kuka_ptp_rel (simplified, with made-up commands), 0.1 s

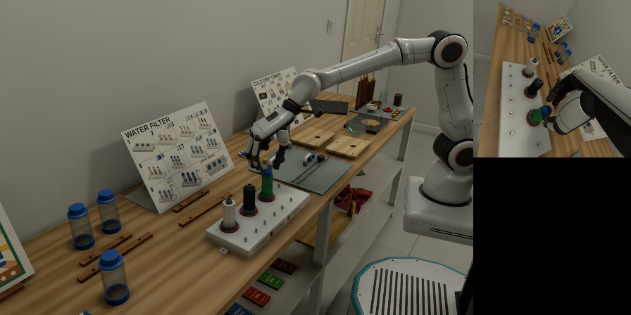R joints -23 14 97 6 40 -37, 635 301 940, 0 0 -100, 78 62 0, 37, tips 21 37 177, 34 96 178, 9 96 178, -14 57 94, -31 56 84. Torso joints 386. Base. Camera 296 1364 1517, 35 -83 -44, -92 -39 0

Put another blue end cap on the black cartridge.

PTP_REL {A1 1.35, A2 -0.93, A3 -0.57, A4 -0.34, A5 2.01, A6 -1.13}
GRIP(38.0)
